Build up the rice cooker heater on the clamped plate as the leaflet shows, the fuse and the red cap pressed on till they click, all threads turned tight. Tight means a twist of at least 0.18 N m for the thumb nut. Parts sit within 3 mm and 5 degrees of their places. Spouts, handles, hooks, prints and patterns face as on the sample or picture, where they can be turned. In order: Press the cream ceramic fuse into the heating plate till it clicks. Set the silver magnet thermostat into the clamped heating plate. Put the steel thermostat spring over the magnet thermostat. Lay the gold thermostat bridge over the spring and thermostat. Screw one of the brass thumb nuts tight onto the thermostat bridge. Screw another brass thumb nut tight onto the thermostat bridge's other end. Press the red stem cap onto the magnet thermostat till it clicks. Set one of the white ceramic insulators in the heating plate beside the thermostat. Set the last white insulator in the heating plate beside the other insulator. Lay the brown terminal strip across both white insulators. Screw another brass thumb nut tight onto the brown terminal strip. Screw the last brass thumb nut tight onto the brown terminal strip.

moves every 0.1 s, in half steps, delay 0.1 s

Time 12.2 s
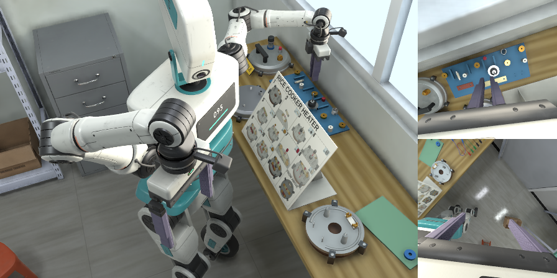C546 R479695376499600500445499416128e419662403 L591796607499600499518500402017e518735622

L483550594501488498500e468514501
L484556592502488501500e477510500
L484560586502488501500e485510499
L484566573503488499500e490512499
L485568560503490499500e492514497
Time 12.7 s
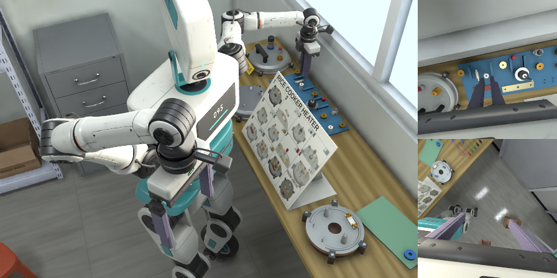C546 R479695376499600500445499416128e419663404 L586812631500600500529500404017e512739622

L490554539501492498500e499514497
L496536518e501512498
L498518506502498501500
hold
L503500499
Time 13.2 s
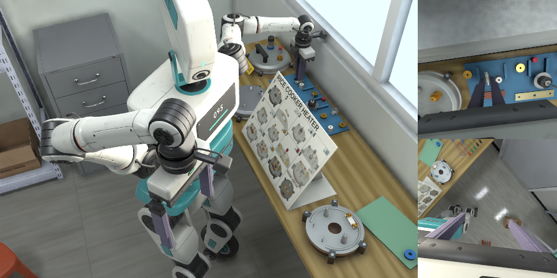C546 R479695376499600500445499416128e419663404 L585821636500600500533500406017e512741621

hold
L500502500
L502514501
L502526501
L503528499
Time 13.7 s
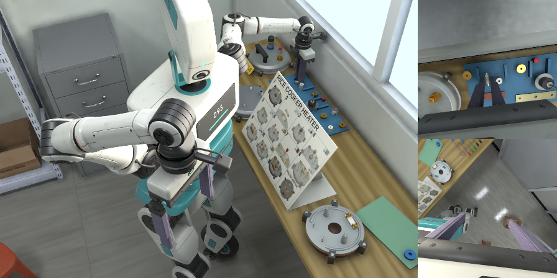C546 R479695376499600500445499416128e419663404 L585824636499600500533500406017e513742621

L500524500499500497500
L500514500
hold
hold
hold
L498500499500500500483
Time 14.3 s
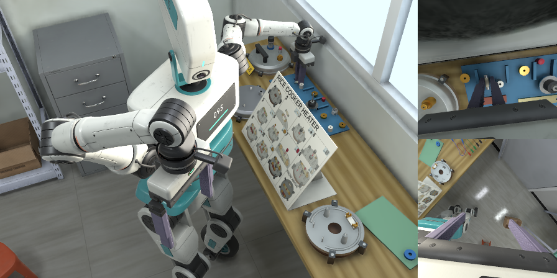C546 R479695376499600500445499416128e419663404 L585827636501600500533500406017e513742621

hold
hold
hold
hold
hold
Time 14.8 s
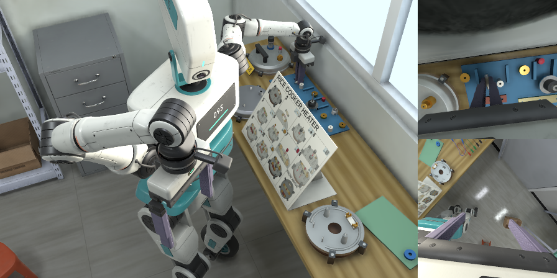C546 R479695376499600500445499416128e419663404 L585827636501600500533500406009e513742621

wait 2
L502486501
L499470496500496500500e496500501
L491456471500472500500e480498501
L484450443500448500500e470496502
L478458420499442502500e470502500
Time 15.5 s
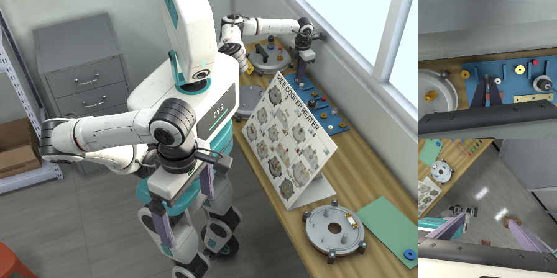C546 R479695376499600500445499416128e419663404 L584820632501600500546500411010e509742621

L479470405499446502500e477506498
L484478397499450502500e488508498
L492482393497452501500e503508499
L502484393498456499500e520508499
L511486391498458499500e537506498
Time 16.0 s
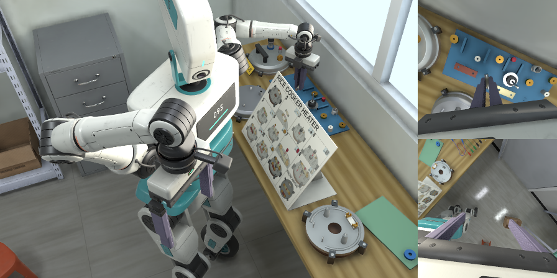C546 R479695376499600500445499416128e419663404 L580812606500600501582500443009e507743621

L515488393497460501500e554502498
L521490393497462501500e567498496
L525490394498464499500e579488492
L527488395498464499500e585482488
L530488398498466499500e593462484
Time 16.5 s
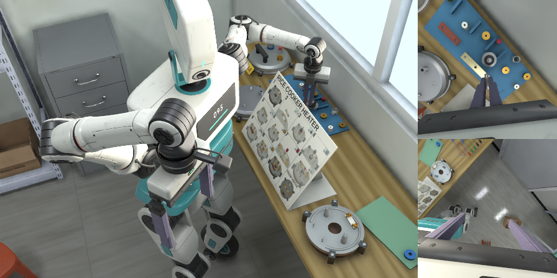C546 R479695376499600500445499416128e419663404 L585809576500600501597500476009e527741619

L534490400498468499500e602438477
L535494398498468499500e610432461
L535492396498470499500
L535492396498472499500
L535494398498472499500
